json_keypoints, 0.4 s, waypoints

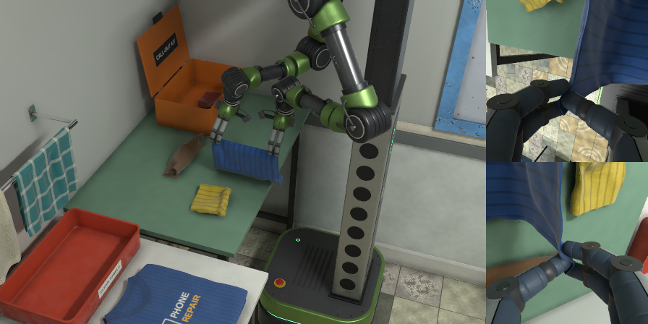R 392 200 161, 23 42 -88, -11 91 40, 0, tips 0 -4 142, 12 4 144, -12 4 145. L 182 201 162, 8 42 -90, 4 -91 -42, 0, tips 0 3 141, 12 -6 144, -12 -5 144. Base. Camera -290 1824 1401, 27 -75 -60, -94 -34 1
{"right": {"points": [364.9, 150.2, 266.9, 393.4, 191.3, 157.4, 391.2, 209.5, 165.4], "thumb": [0.0, -4.3, 142.0], "index": [11.5, 3.6, 144.5], "middle": [-11.5, 3.8, 144.8]}, "left": {"points": [171.3, 150.4, 270.2, 182.0, 191.5, 157.5, 181.1, 209.6, 165.9], "thumb": [0.0, 3.0, 140.9], "index": [11.5, -6.1, 144.1], "middle": [-11.5, -5.0, 143.9]}, "base": [0.0, 0.0, 0.000]}

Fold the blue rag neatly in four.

{"right": {"points": [368.1, 166.2, 246.5, 393.2, 207.5, 136.2, 391.3, 225.6, 144.3], "thumb": [0.0, 9.0, 134.6], "index": [11.5, -7.9, 138.9], "middle": [-11.5, -7.2, 139.3]}, "left": {"points": [172.8, 166.9, 248.7, 181.8, 208.5, 136.0, 181.1, 227.0, 144.7], "thumb": [0.0, -7.4, 135.6], "index": [11.5, 3.6, 139.5], "middle": [-11.5, 4.6, 139.3]}}
